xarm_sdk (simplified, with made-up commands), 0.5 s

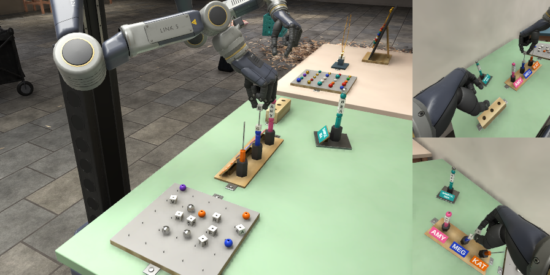R 522 -21 152, -2 14 -99, 99 15 0, 3, tips 15 33 125, 16 59 126, 7 44 72, -10 40 64, -22 39 57. L 451 302 205, 1 -41 -91, -93 33 -15, 18, tips 15 -23 124, 15 -71 126, 6 -43 74, -10 -40 66, -21 -39 59. Base. Camera 824 -792 487, -45 76 -47, 86 51 0
right.set_servo_cartesian([522.0, -20.9, 152.4, 180.0, -8.2, 98.4])
right.set_gripper_position(30)
right.move_thumb(15.1, 32.9, 124.9)
right.move_index(15.6, 58.6, 126.0)
right.move_middle(6.6, 43.9, 71.6)
right.move_ring(-9.8, 40.1, 63.7)
right.move_little(-21.7, 39.0, 57.5)
left.set_servo_cartesian([450.8, 302.0, 204.7, -170.5, -22.5, -112.9])
left.set_gripper_position(163)
left.move_thumb(15.2, -23.4, 124.2)
left.move_index(15.3, -70.5, 125.6)
left.move_middle(6.3, -43.1, 74.1)
left.move_ring(-9.8, -40.0, 66.2)
left.move_little(-21.1, -38.8, 59.5)
base.move(0.0, 0.0, 0.0)

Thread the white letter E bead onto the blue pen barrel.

right.set_servo_cartesian([521.9, -21.3, 122.1, 180.0, -8.1, 98.4])
right.set_gripper_position(0)
right.move_thumb(15.3, 35.8, 124.8)
right.move_index(16.0, 55.2, 124.7)
right.move_middle(6.5, 43.7, 71.8)
right.move_ring(-9.8, 40.2, 63.6)
right.move_little(-21.5, 39.0, 57.3)
left.set_servo_cartesian([450.9, 302.0, 204.7, -170.5, -22.5, -112.9])
left.set_gripper_position(160)
left.move_thumb(15.1, -23.0, 124.1)
left.move_index(14.9, -69.9, 124.8)
left.move_middle(6.3, -43.3, 74.3)
left.move_ring(-9.9, -40.0, 65.9)
left.move_little(-20.8, -38.8, 59.5)
base.move(0.1, 0.0, 0.0)
